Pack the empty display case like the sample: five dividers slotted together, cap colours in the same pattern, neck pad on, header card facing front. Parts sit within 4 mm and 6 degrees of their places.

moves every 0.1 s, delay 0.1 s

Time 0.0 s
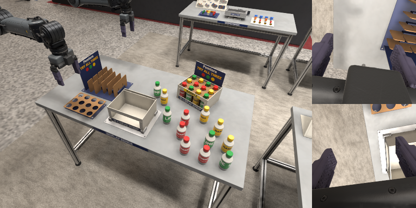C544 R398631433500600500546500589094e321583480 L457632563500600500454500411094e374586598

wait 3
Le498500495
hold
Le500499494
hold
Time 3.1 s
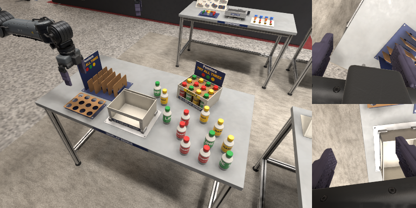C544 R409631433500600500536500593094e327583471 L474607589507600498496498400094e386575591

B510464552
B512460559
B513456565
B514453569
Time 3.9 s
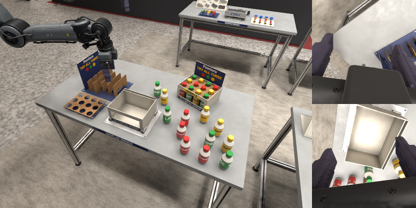C544 R450631442500600500496500600094e360583445 L447607611507600501536498407094e366575578

B517445582
B518445582
B518445581
B517445580
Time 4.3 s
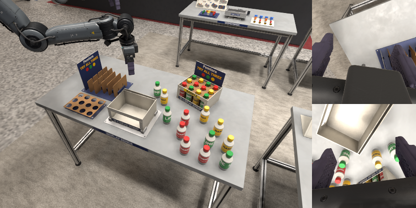C544 R472631456500600500471500596094e384583436 L427607619507600502558498419094e356575567

B516447578
B516449575
B515451571
B514454567
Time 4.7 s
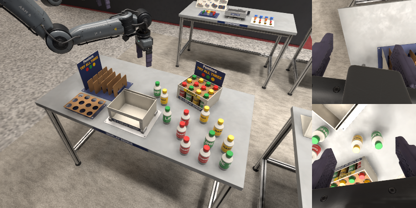C544 R488631474500600500450500586094e407583434 L407607622506600504576498435094e350575555

B513458562
B512461557
B510465551
B508470544
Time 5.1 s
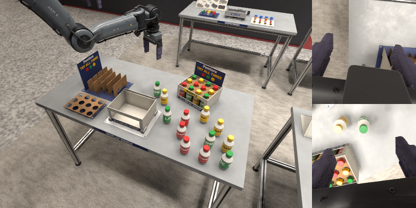C544 R498631489500600500435500576094e425583436 L392607621505600505586498449094e348575544

B507475537
B505480530
B504485522
B502490514
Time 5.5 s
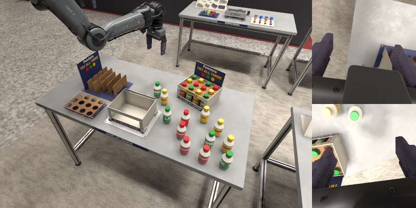C544 R502631498500600500428500570094e435583438 L383607619505600505591498458094e347575539

B501495506
hold
hold
hold
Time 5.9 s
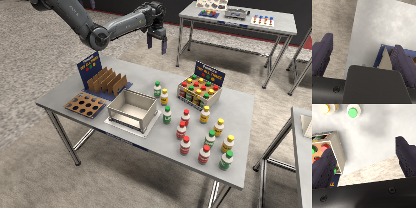C544 R502631499500600500428500569094e436583438 L383607619505600505591498458094e347575538

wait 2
R500500501
R500499503500498498500
R500498506500496496500
R500497510500495495500
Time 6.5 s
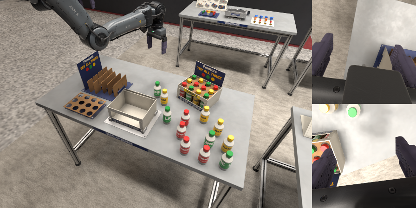C544 R502630500502600500426502567094e436583438 L383607619505600505591498458094e347575538

R500496514499493493500
R499496518499490491500
R496496521500488490500
R492496524501486489500
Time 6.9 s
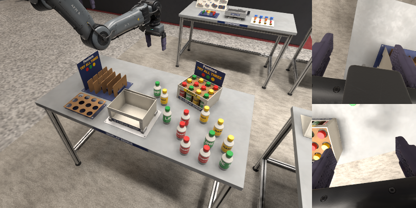C544 R502629507514599499419512557094e438582437 L383607619505600505591498458094e347575538

R488496528501483488500
R483497532502480487500e508499493
R480497537504476486500e511497493
R476496541506472486500e513496494
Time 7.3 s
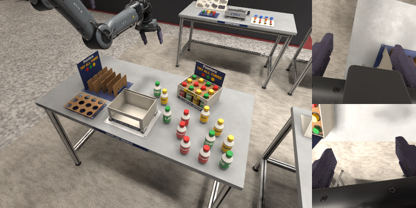C544 R497627520532594507410528534094e442581434 L383607619504600505591498458094e347575538

R471492548508466486500e516494496
R464488553509460486500e519491498
R454484556510454486500e522487500
R441481555511450487500e523484504
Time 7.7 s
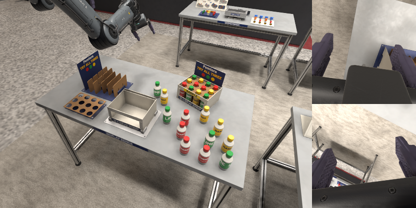C544 R483623543540584537413548487094e450577433 L383607619504600505591498458094e347575538

R426480550510447488500e523481509
R412481539508447489500e520478516
R402485526505448490500e516476523
R398492511501451491500e511475530
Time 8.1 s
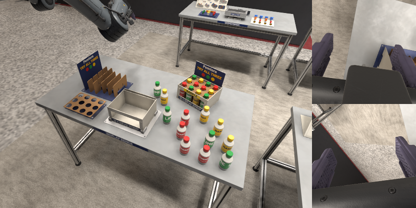C544 R450616563512572569455565439094e459568440 L383607619504600505591498458094e347575538

R401498497498454491500e507473535
R411504484495458490500e503471536
R427510472492461488500e500470536
R444516464491463486500e498469534
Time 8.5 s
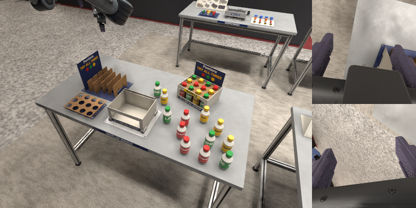C544 R409616562478577561512564424094e461556455 L383607619504600505591498458094e347575538

R463520459489467486500e497468531
R480522457488471485500e496468528
R495521457488474484500e495470525
R507519459488477485500e495472522
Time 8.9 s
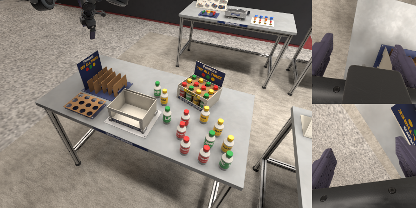C544 R395626544474590534559543432094e460543467 L383607619504600505591498458094e347575538

R517517463488481485500e495473519
R523513467489485486500e494476516
R525509472490488487500e494479513
R524506478491490489500e494483511
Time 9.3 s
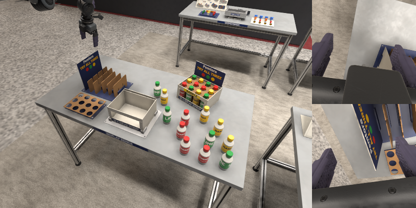C544 R402633528488599512582517446094e459532473 L383607619505600505591498458094e347575538

R521504483493493491500e495486509
R517502488495495493500e497489506
R511501492497497496500e498493504
R505500496498498498500e498498502
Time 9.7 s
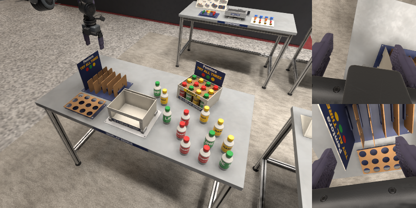C544 R410634520499600501588501453094e457528476 L383607619504600505591498458094e347575538

Re499499501
hold
hold
hold
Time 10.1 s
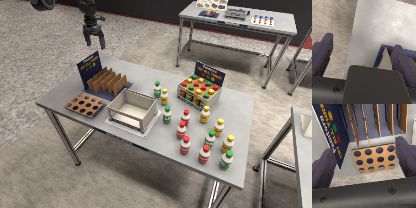C544 R411634520500600500589500454094e457527476 L383607619504600505591498458094e347575538

R500502500 L500502500
R500507500e500507500 L500507500e500506500
R499513500e500514500 L500513500e500513500
R499519500e500519500 L500519500e500519500
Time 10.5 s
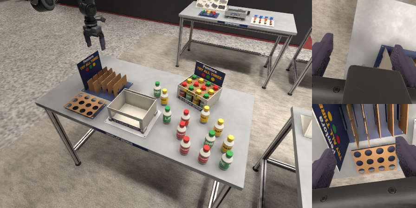C544 R411638520500600500589500454094e457531476 L383610619505600505591498458094e347578538

R500524500e499522500 L500524500e499521500
R501525500e499523500 L500526500e498522499
R500522500e500522500 L500522500e499521499
R500520500e500520500 L500519500e500520500
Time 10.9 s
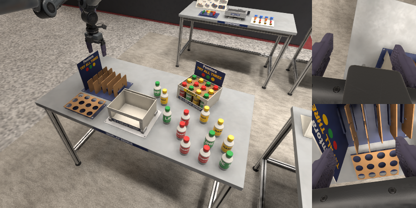C544 R411648520500600500589500454094e457541477 L383621619504600505591498458094e346588538

R500519500e500519500 L500518500e500520500
R500519500e500520500 L500519500e500520500
R500521500e500521500 L500521500e500520500
R500520500e500520500 L500520500e500520500
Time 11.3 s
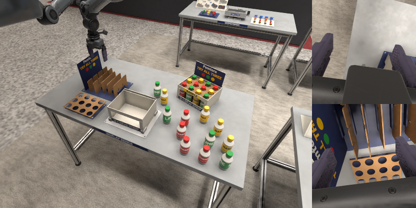C544 R411657520500600500589500454094e457549476 L383629619504600505591498458094e346596538

R500520500e500520500 L500520500e500520500
R500519500e501519500 L500519500e500520500
R500519500e501519500 L500518500e501520500
R500515500e502517500 L500515500e503519501
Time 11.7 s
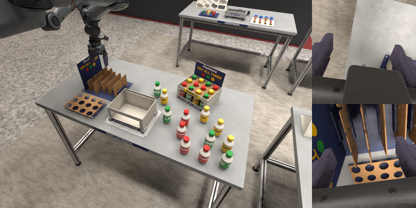C544 R411666520500600500589500454094e457558477 L383638619504600505591498458094e346605538

R500508500e502511500 L500509500e503513501
Le501505500
hold
R500501500
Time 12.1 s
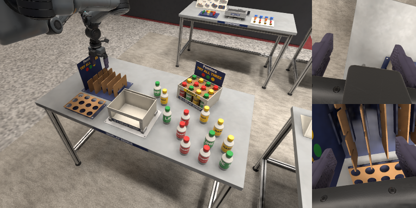C544 R411667520500600500589500454094e457561476 L383640619505600505591498458094e347609538

L500501500
hold
R500504500500500500460
R501513499500501500460
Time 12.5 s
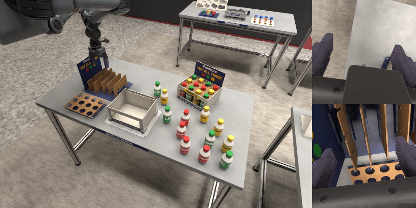C544 R411668520500600500589500454094e457561476 L383640619505600505591498458094e347609538

R501522499500501500460
R501528499500500500460
R501529499501500500470
R500526499
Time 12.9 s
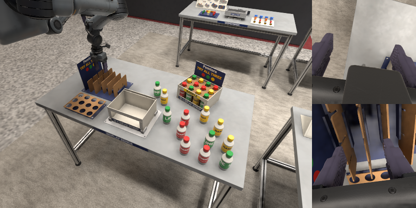C544 R412680519500600500589500454045e454568476 L383640619504600505591498458094e347609538

R500518499
R500508500
hold
hold
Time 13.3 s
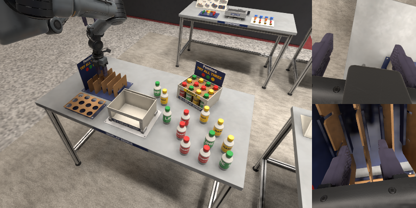C544 R412684519500600501589500454044e453571476 L383640619504600505591498458094e347609538

R500509500499500500460
R500517500499500500460
R500512500500500500460
R500504500
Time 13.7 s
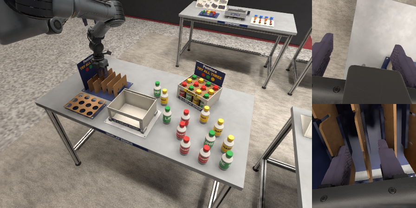C544 R411689519500600500589500454037e451574476 L383640619504600505591498458094e347609538

R500500501500500500463
R500500500500500500500
hold
hold
